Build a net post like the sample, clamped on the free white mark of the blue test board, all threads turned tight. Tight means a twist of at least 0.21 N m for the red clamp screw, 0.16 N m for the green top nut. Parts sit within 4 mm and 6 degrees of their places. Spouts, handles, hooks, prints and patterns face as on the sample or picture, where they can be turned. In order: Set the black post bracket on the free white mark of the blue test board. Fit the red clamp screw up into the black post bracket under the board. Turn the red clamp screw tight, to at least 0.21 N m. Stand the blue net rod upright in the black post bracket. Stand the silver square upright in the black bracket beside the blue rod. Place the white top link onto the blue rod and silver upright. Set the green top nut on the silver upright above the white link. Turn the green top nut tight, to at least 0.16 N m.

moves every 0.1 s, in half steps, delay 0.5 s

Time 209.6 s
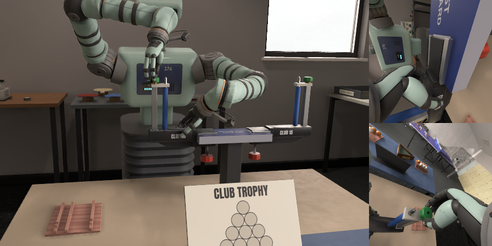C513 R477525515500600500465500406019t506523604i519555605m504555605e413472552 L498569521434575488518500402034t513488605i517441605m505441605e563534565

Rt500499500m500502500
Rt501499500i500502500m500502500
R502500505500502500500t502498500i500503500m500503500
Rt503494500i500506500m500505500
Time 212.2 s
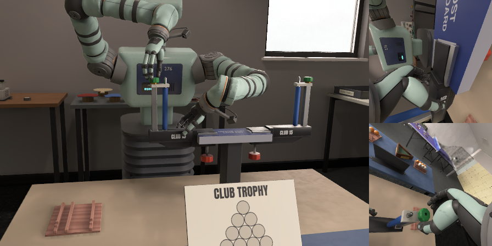C513 R477520515500600500464500407043t512512604i518567605m504567605e412470554 L500564521435575488518500402048t513492605i517431606m504431605e566531567

R488480498 L502476518
hold
R497498501 L499498504
hold
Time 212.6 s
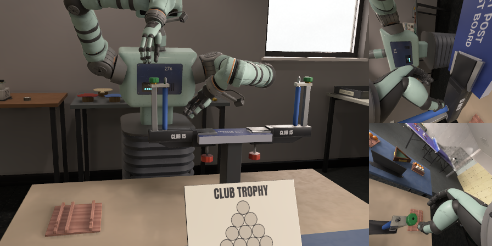C513 R475508515501600500464500407043t512512604i518567605m504567605e410466558 L505551525435575487518500402047t513491605i517431606m504431605e572524570

hold
hold
hold
R497502503 L497502503
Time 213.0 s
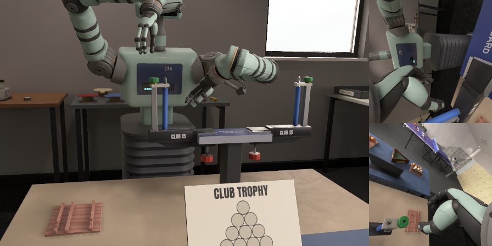C513 R473504514501600500464500407043t512512604i518567605m504567605e409465559 L506546528435575488518500402047t513491605i517431606m504431605e574523570

R495502502
L497502503
hold
R499502502
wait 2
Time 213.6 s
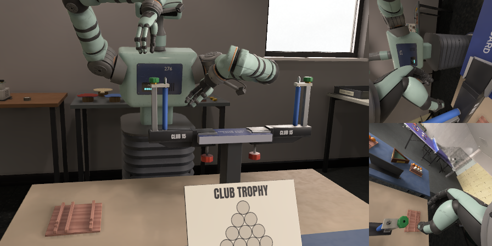C513 R473504514501600500464500407043t512512604i518567605m504567605e409465559 L506546528435575488518500402047t513491605i517431606m504431605e574523570

hold
hold
hold
hold
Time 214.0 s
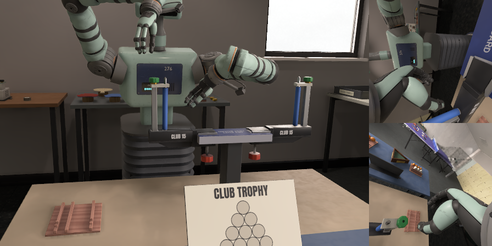C513 R473504514501600500464500407043t512512604i518567605m504567605e409465559 L506546528435575488518500402047t513491605i517431606m504431605e574523570

hold
hold
hold
hold
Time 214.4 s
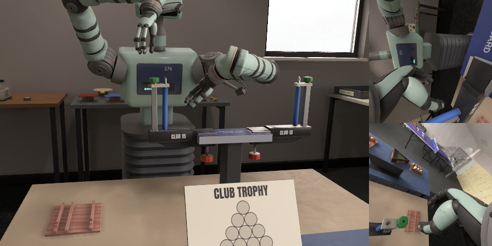C513 R473504514501600500464500407043t512512604i518567605m504567605e409465559 L506546528435575488518500402047t513491605i517431606m504431605e574523570

hold
hold
hold
hold
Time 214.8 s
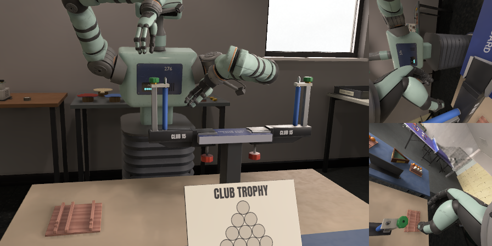C513 R473504514501600500464500407043t512512604i518567605m504567605e409465559 L506546528435575488518500402047t513491605i517431606m504431605e574523570

done
